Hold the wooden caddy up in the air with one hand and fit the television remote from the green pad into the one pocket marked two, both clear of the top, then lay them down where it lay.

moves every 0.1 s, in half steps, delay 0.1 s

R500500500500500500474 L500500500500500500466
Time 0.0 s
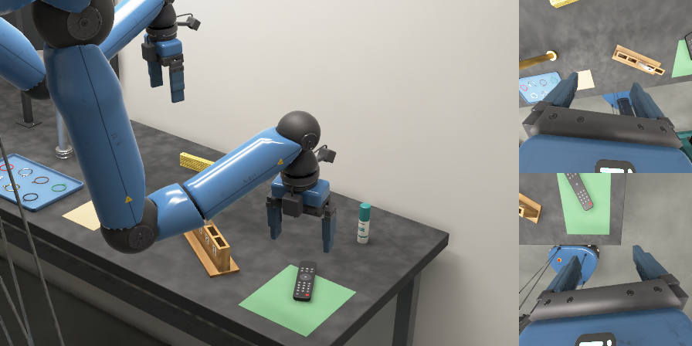C528 R524716588507599510590498456094e451683549 L452691704504600502553500415094e396660650

R500500500501494499500 L500500500500502500500
R500498500503486497500 L500498500500506497500
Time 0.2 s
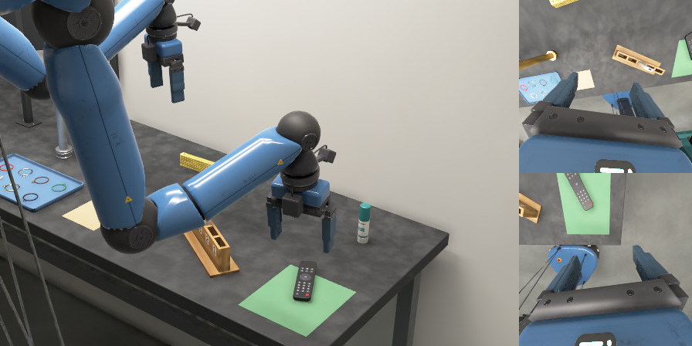C528 R524716588507599510590498456094e451683549 L452692704504600502553500415094e396660650

R500498503504470496500 L501498499498510496500
R500496503507452490500 L501498499497516494500
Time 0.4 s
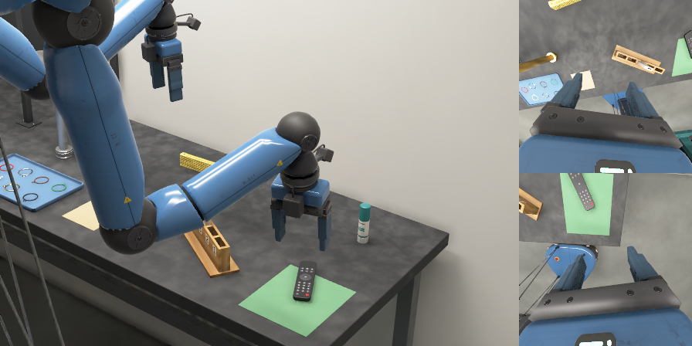C528 R524716588508599512592498461075e451683549 L452691704505600502551499414080e395660650

R500494506508442486500 L503498500498522493500
R500494506508438486500 L504498498498528490500
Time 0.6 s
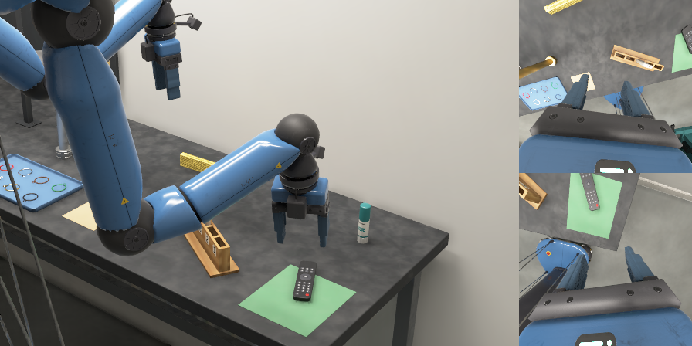C528 R524716589509598517598494483068e450684548 L452691704508600500544497410060e395660651

R502492507508438483500 L506498497495532487500
R502490510508438480500 L507498498495534487500
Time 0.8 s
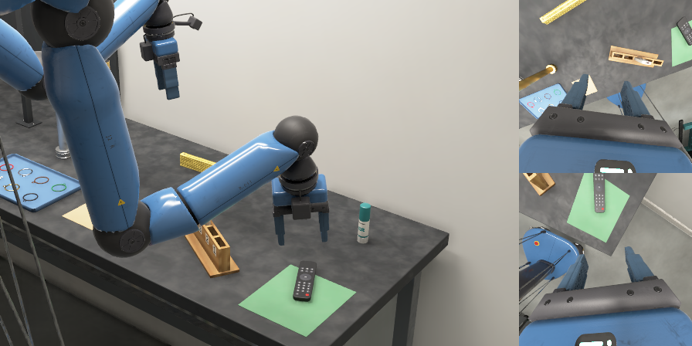C528 R524715590510597521599490501068e449684547 L453691704511599499536495407060e394661651

R502488513508438477500 L507500498495536487500
R502488513506438476500 L510498498495536487500
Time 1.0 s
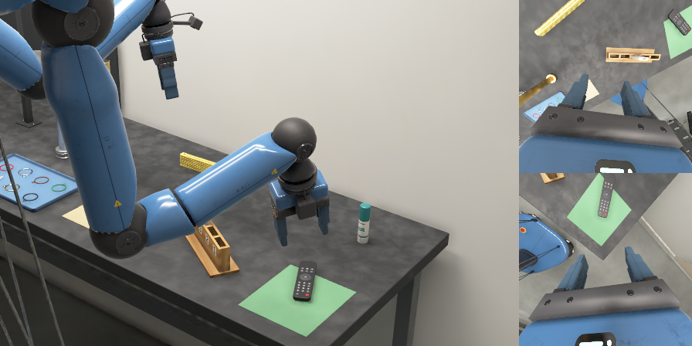C528 R524714591512595528593479530068e448684546 L454691703516599495520492402060e393661652

R502488513506438473500 L510498498495536487500
R502488513506438473500 L511498497498536487500
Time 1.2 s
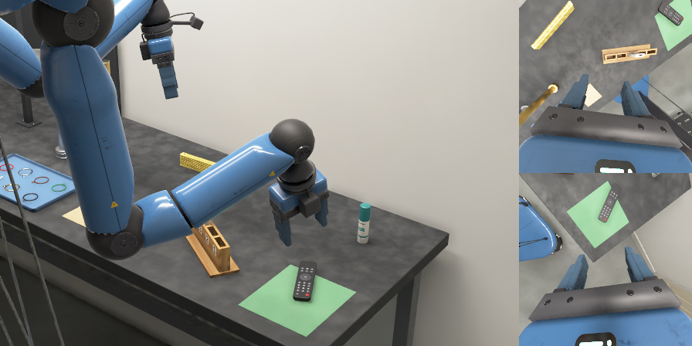C528 R524712593514593533581470550068e446684545 L455691703520598490505489401060e393660653

R502488513505440472500 L513500495498536487500
R502486513504442469500 L513500495495536487500
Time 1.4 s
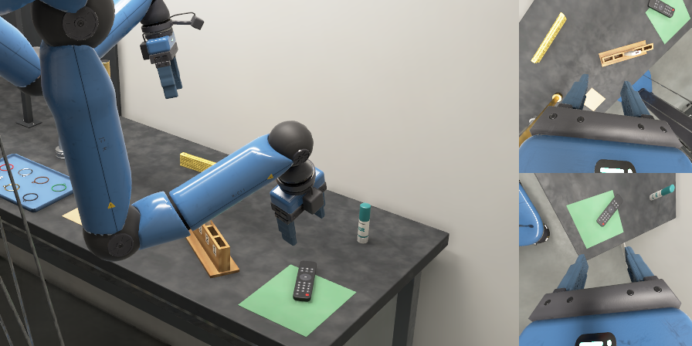C528 R525711594515591539563461567068e445684545 L456691703523596487491489401060e393660654

R502486515504442469500 L510502495495536487500
R503488517503442467500 L510502495495536487500
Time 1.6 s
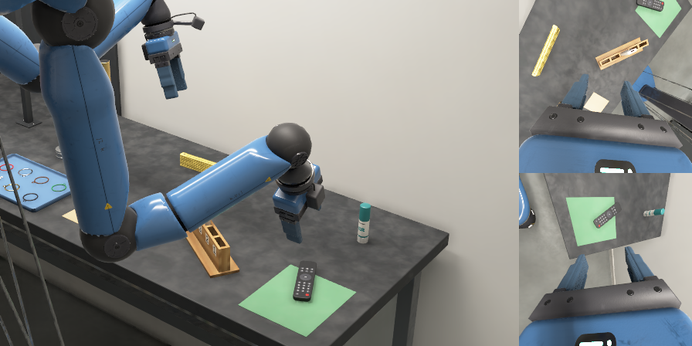C528 R525710596517588544541453578068e444685544 L458691702525595481476487404060e393658655

R501490517501442466500 L511504494495536487500
R501490517503444465500 L512506492495534487500
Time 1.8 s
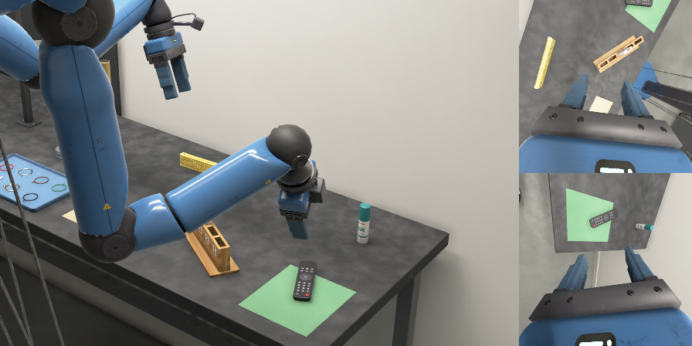C528 R525708597518585549516449584068e444685544 L459691702527593476462487408060e393657657

R502490518501444463500 L512508492495534487500
R502492518501444463500 L512508492497536486500
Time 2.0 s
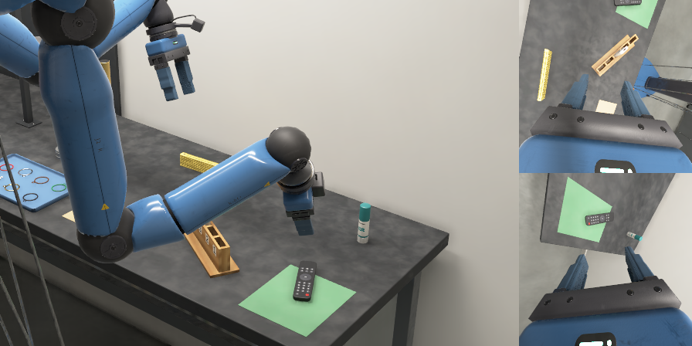C528 R525707599518582554491447584068e443685544 L460692701528591471450488415060e394656658

R502494518503446462500 L511510491497536486500
R502496518503446459500 L508514491497536489500
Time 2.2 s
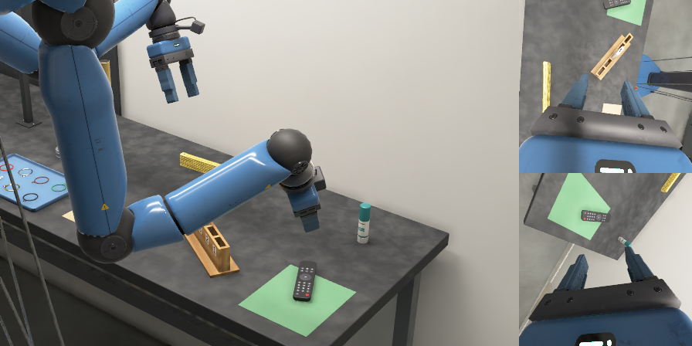C528 R525707601518580557471449581068e443685544 L461693700528590467440489421060e395654659

R501500520503448459500 L507516490497536489500
R502502521501448457500 L508518488495536487500
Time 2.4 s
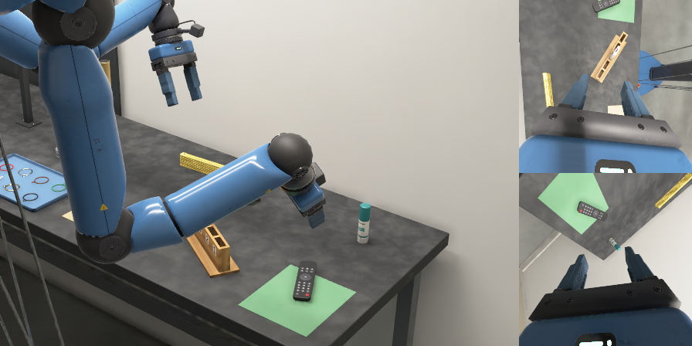C528 R526706603518577562448454572068e443685544 L462695699527588461429491430060e396652661

R502504521501448457500 L507520487495532487500
R502508521501450457500 L507518487497530489500
